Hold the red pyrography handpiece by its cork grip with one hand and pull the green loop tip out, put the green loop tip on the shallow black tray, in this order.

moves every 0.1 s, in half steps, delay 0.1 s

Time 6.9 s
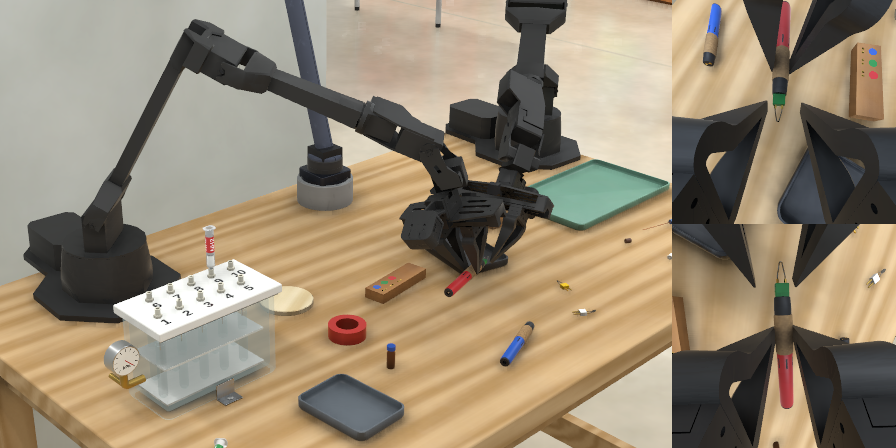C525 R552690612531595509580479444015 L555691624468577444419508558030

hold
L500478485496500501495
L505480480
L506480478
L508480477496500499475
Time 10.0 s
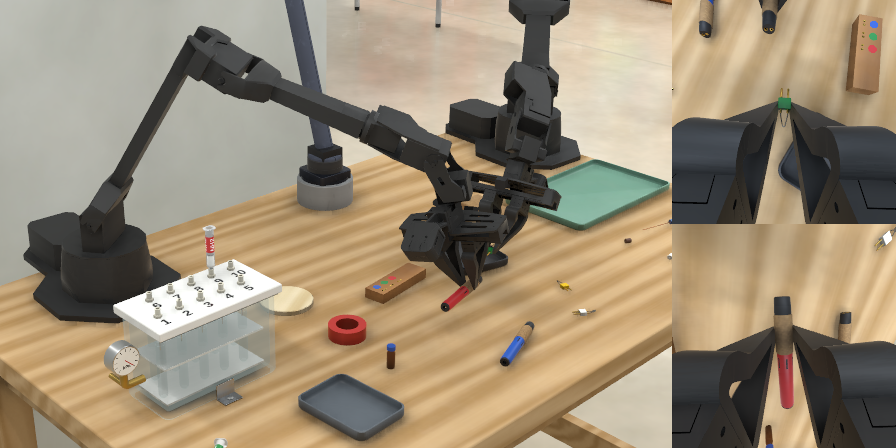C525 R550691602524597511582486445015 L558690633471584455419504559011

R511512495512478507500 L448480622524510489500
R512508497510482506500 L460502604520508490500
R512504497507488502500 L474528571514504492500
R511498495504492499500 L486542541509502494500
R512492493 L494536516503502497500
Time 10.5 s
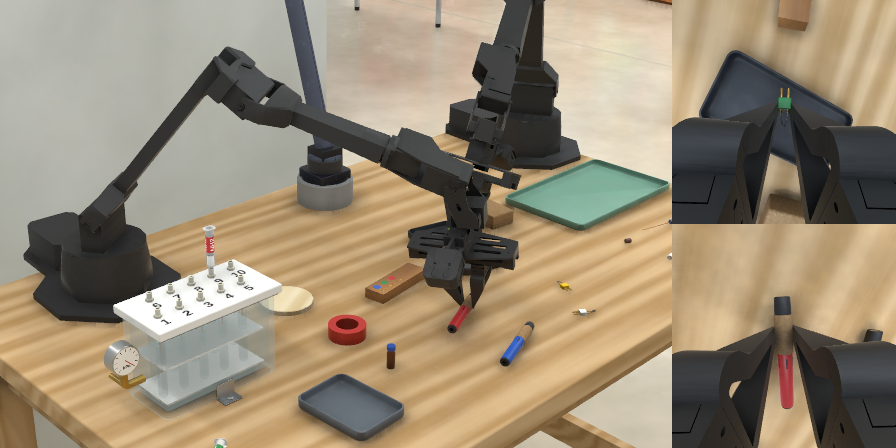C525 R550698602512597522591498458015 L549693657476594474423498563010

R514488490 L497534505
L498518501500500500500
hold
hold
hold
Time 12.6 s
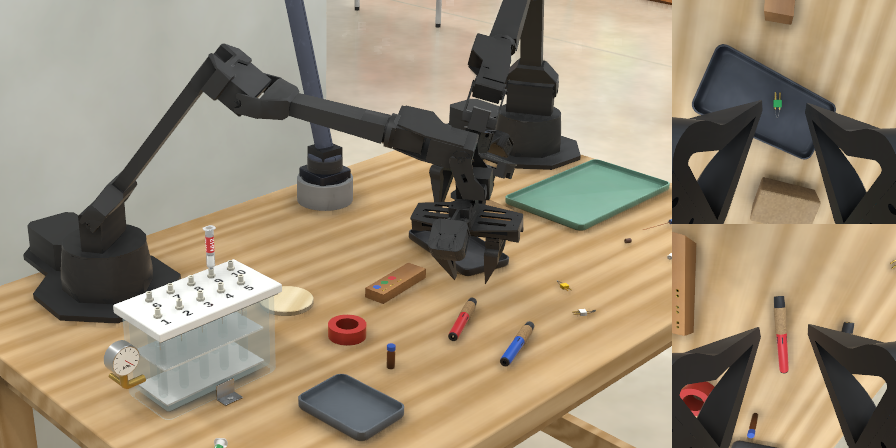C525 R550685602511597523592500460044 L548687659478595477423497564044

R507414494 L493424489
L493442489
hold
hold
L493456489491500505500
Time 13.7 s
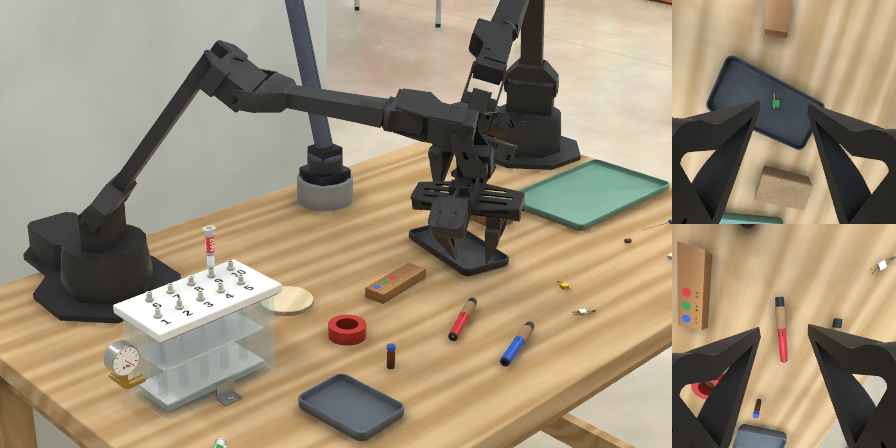C525 R549679602510597523592500460044 L548681658478595478423497564044

hold
hold
hold
hold
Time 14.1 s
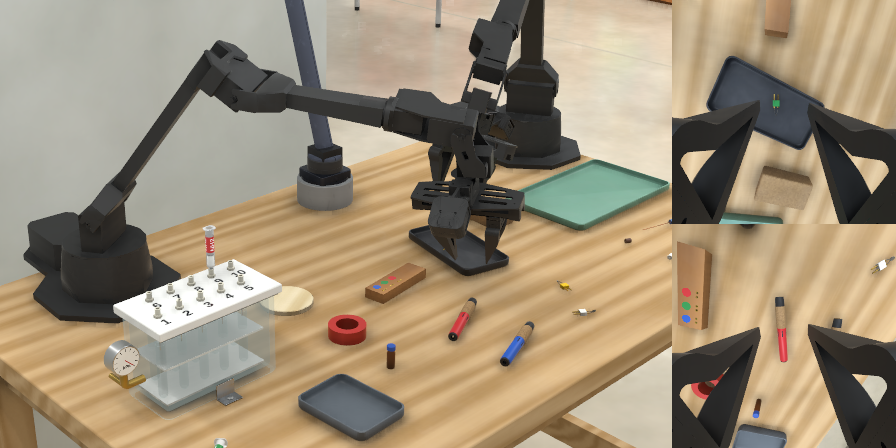C525 R549678602511597523592499460044 L548681658478595478423497564044

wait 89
R507458496
hold
hold
hold
hold
hold
hold
hold
hold
hold
hold
hold
hold
hold
hold
hold
hold
hold
hold
hold
hold
hold
hold
hold
hold
hold
hold
hold
hold
hold
hold
hold
hold
hold
hold
hold
hold
hold
hold
hold
hold
hold
hold
hold
hold
hold
hold
hold
hold
hold
done
